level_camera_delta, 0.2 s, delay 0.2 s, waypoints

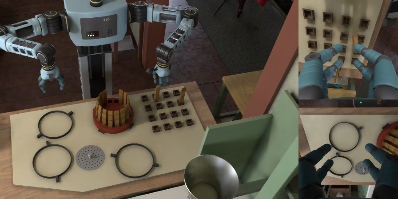R -381 1316 1185, 0 100 0, 96 0 28, 65, tips 19 -40 131, 19 40 131, -19 40 131, -19 -40 131. L 160 1393 1319, 0 100 -2, -41 1 91, 21, tips 19 19 131, 19 -19 131, -19 -19 131, -19 19 131. Base. Camera 2455, 5 76 65, 100 -7 0

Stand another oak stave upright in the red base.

R500500500500500500499t500500500i500500500m500500500r500500500 L620504514501507499501t500499500i500500500m500500500r500499500 B500500500
